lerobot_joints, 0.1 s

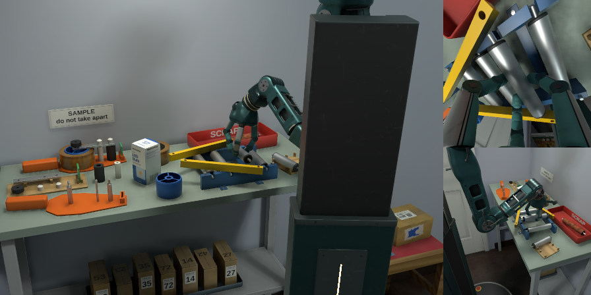R joints -30 1 119 23 -78 166, 354 241 79, -7 19 -98, -63 -77 -10, 38, tips 0 -27 154, 25 14 156, -23 14 154. Torso joints 823. Base. Camera -1199 275 743, 92 1 -39, 2 -100 1
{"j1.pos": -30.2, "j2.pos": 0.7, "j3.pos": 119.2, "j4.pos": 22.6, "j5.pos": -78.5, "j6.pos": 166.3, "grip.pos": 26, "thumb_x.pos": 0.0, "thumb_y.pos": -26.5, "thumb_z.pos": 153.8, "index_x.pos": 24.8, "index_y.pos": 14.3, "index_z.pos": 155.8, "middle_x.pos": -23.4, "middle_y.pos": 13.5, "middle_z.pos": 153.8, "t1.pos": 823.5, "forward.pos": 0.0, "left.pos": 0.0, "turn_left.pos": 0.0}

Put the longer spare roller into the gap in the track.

{"j1.pos": -30.3, "j2.pos": 0.5, "j3.pos": 118.7, "j4.pos": 22.9, "j5.pos": -77.5, "j6.pos": 166.6, "grip.pos": 16, "thumb_x.pos": 0.0, "thumb_y.pos": -22.6, "thumb_z.pos": 152.5, "index_x.pos": 10.4, "index_y.pos": 6.7, "index_z.pos": 150.6, "middle_x.pos": -20.4, "middle_y.pos": 13.1, "middle_z.pos": 153.0, "t1.pos": 823.5, "forward.pos": 0.0, "left.pos": 0.0, "turn_left.pos": 0.0}
